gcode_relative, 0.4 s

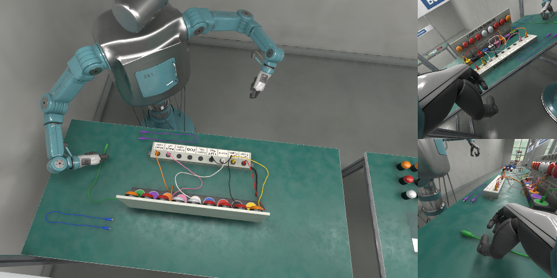R 239 -413 37, -47 37 -80, 61 79 1, 10, tips 17 29 106, 18 65 108, 6 44 74. L 370 398 189, -17 -20 -96, -77 64 0, 10, tips 18 -29 106, 18 -64 107, 7 -44 75. Base. Camera 912 -203 1293, -35 23 -91, 49 87 3

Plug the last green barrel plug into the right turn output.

T1 G91 G1 X-10.2 Y7.7 Z-20.6 A0.0 B0.0 C-2.7 S9.6
T2 G91 G1 X0.0 Y0.0 Z0.0 A0.0 B0.0 C0.0 S9.6
